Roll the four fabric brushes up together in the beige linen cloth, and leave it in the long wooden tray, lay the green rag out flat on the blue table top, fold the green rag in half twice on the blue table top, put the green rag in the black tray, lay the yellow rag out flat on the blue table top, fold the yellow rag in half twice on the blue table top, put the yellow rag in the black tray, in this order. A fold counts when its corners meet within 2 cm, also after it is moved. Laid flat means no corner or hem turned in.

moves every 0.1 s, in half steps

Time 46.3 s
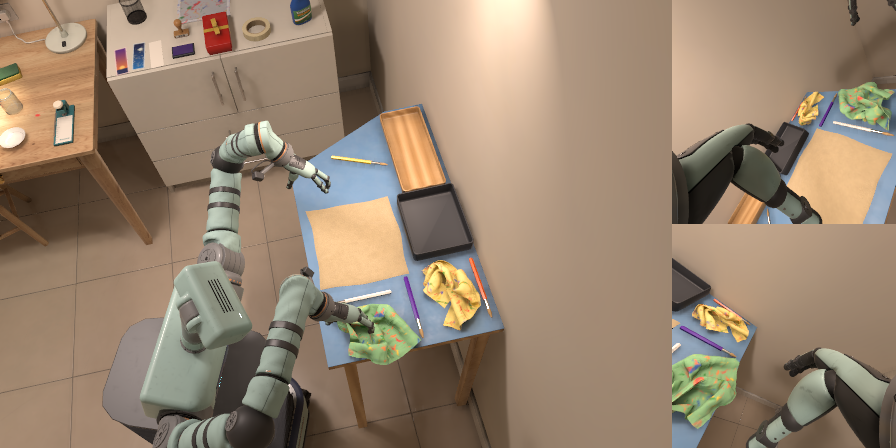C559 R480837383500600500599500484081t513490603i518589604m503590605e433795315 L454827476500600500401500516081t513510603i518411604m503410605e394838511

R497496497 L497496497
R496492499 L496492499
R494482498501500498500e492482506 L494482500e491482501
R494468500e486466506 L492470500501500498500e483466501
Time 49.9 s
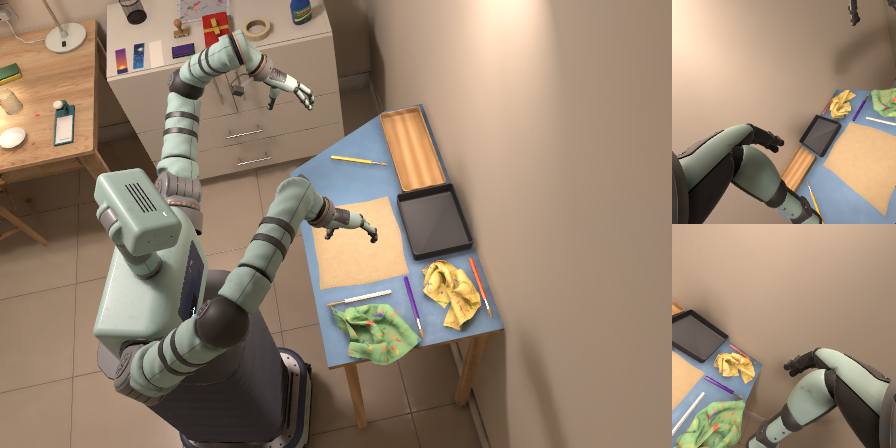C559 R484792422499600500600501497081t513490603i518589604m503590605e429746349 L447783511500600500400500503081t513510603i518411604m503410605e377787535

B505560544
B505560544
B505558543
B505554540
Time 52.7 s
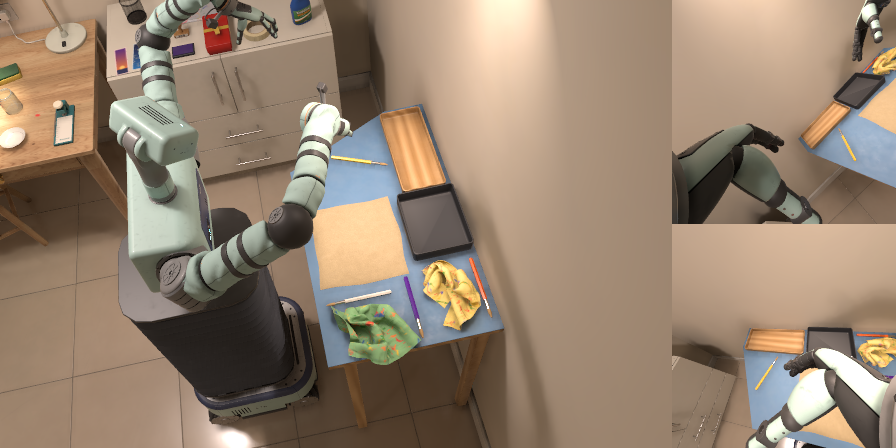C559 R470801509453551572575566502081t513490603i518589604m503590605e455759404 L424783570500600500402500481081t513510603i518411604m503410605e348787581

R509482526567564609500e543568457
R532472512565572621500e540576452
R557472493563578633500e534576450
R584482472564580644500
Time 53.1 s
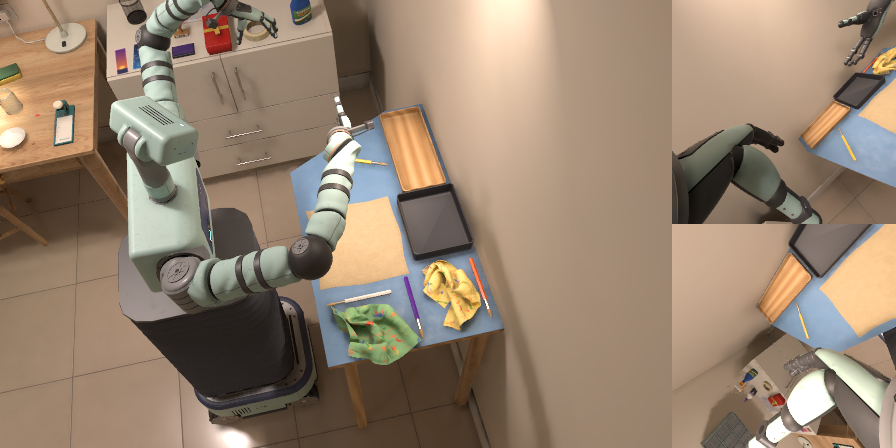C559 R478794512483484597507598518081t513490603i518589604m503590605e464774394 L424783570500600500402500481081t513510603i518411604m503410605e348787581

R608496450562580651500
R621524427562580656500
R625552407563580654500
R619582388564578650500e500580441
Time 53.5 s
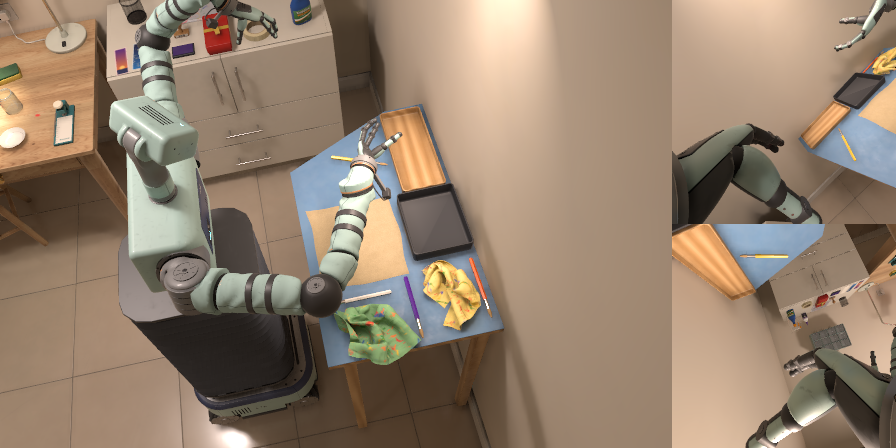C559 R511802493579484559446527580081t513490603i518589604m503590605e467792381 L424783570500600500402500481081t513510603i518411604m503410605e347787581

R603608373564580644500e492578439
R582624366563580635500e486574443 L497496497
R554636366560580622500e481566446
R529638369555580607500e478556449
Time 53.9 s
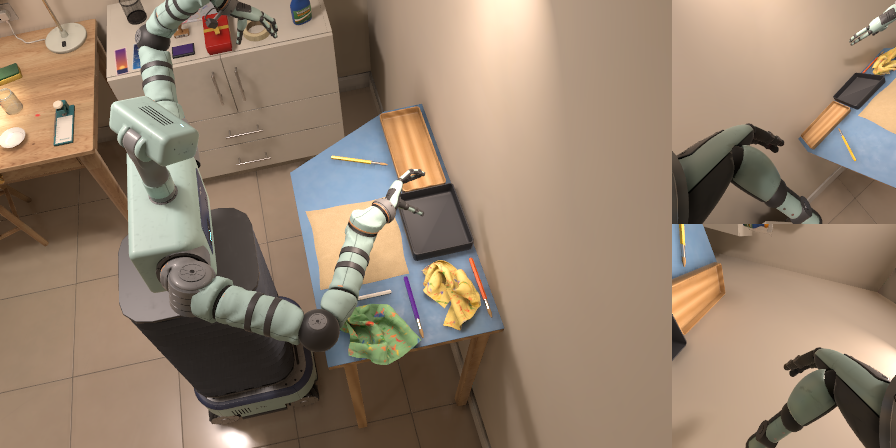C559 R527833463582556515514457589081t513490603i518589604m503590605e464808368 L424782570500600500402500481081t513510603i518411604m503410605e347787581

R506634374548578595500e476552455
R488622383541576582500e475544459
R476608396533570569500e475536465
R469590411526562556500
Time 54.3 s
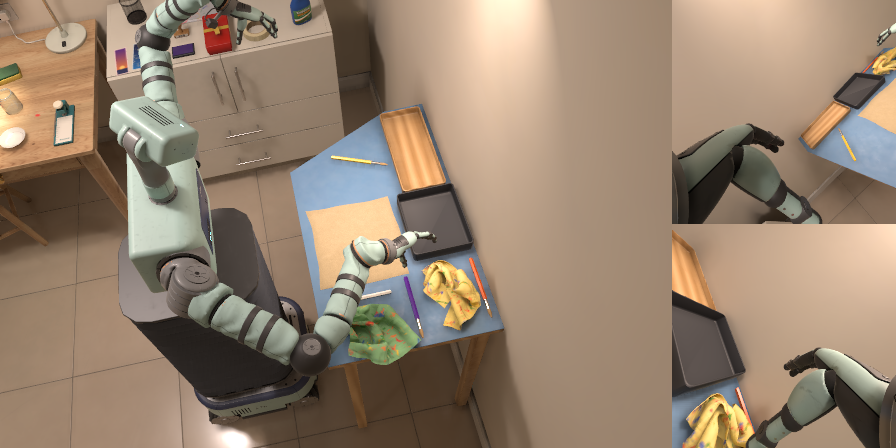C559 R523860439541591503579463549081t513490603i518589604m503590605e459818359 L424782570500600500402500481081t513510603i518411604m503410605e347787581

R467572425519554546500
R469556440512542535500
R476538457507530523500
R483522474504520514500
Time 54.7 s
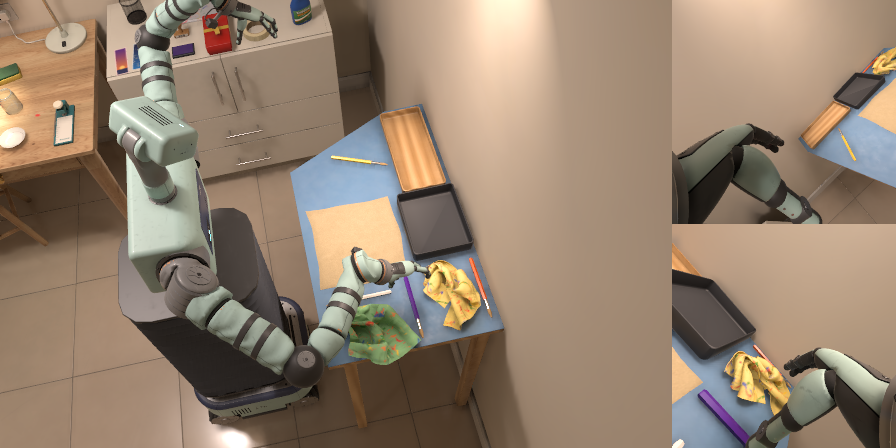C559 R517872427519598503596481520081t513490603i518589604m503590605e455822354 L423782570500600500402500481081t513510603i518411604m503410605e347787581

R491508489502510507500
hold
R499496497
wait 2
R498498499
hold
